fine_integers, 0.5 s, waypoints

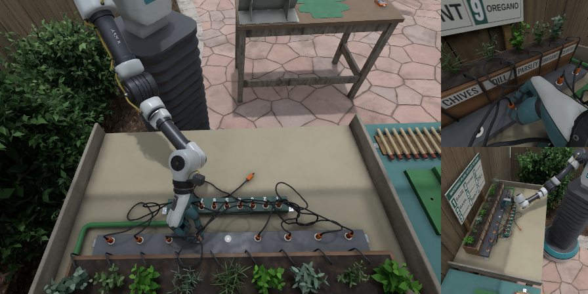R 638 -466 63, 66 -6 -75, -10 -99 -1, 4, tips 15 33 125, 17 58 126, 6 45 64, -10 43 57, -21 42 52. Base. Camera 818 -522 758, -39 41 -83, 77 64 -4
63788,-46575,6268,29072,-1539,11029,362,1497,3257,12459,1664,5753,12567,643,4485,6393,-992,4291,5697,-2145,4151,5176,0,0,0

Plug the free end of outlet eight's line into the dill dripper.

63788,-46575,5468,28950,-1494,11053,0,1660,4890,12008,1862,4147,12059,634,4480,6357,-1010,4317,5627,-2137,4172,5149,-14,-17,-1
